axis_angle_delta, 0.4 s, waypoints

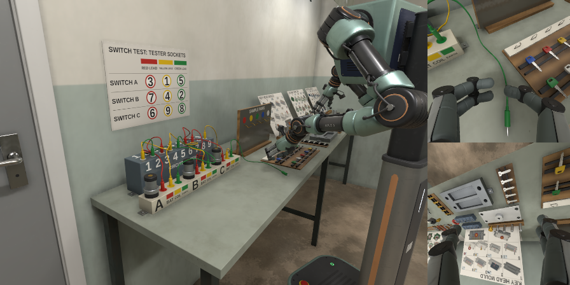R 427 -293 224, 42 -15 -89, -5 98 -19, 126, tips 0 -75 146, 12 74 147, -12 74 147. L 292 232 64, 66 -14 -74, -25 -97 -4, 14, tips 0 16 129, 12 -15 131, -12 -15 131. Base. Camera -403 1020 420, 80 -54 -28, -56 -83 1

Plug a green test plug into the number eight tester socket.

right position: 0.0 0.0 0.0; index: 0.0 0.0 0.0; middle: 0.0 0.0 0.0
left position: -2.6 -0.8 0.2; rotation: 0.22 0.97 -0.10 26.2; gripper: 1.5; thumb: 0.0 0.0 0.0; index: 0.0 -0.1 0.0; middle: 0.0 0.0 0.0
base: 0.0 0.0 0.0
